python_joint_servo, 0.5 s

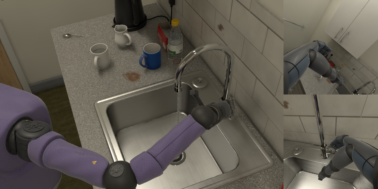R joints 79 100 -64 76 107 -45 37, 480 -701 293, 50 42 -76, 63 -77 -1, 83, tips 17 -11 104, 26 91 107, 7 91 107. L joints 125 31 -44 128 67 -90 146, 365 35 626, 32 -92 -21, -95 -32 -6, 83, tips 17 11 104, 26 -92 107, 7 -92 107. Torso joints 255. Camera -289 -865 1147, 61 35 -71, 43 -90 -8
right.servo_j([1.373, 1.742, -1.109, 1.325, 1.867, -0.792, 0.637])
right.gripper.move(0.083)
right.move_thumb(0.017, -0.011, 0.104)
right.move_index(0.026, 0.091, 0.107)
right.move_middle(0.007, 0.091, 0.107)
left.servo_j([2.188, 0.539, -0.773, 2.240, 1.162, -1.577, 2.551])
left.gripper.move(0.083)
left.move_thumb(0.017, 0.011, 0.104)
left.move_index(0.026, -0.092, 0.107)
left.move_middle(0.007, -0.092, 0.107)
torso.move(0.255)

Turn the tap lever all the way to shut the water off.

right.servo_j([1.387, 1.640, -1.062, 1.169, 1.847, -0.853, 0.568])
right.move_index(0.026, 0.093, 0.106)
right.move_middle(0.007, 0.092, 0.107)
left.servo_j([2.186, 0.536, -0.776, 2.236, 1.158, -1.574, 2.548])
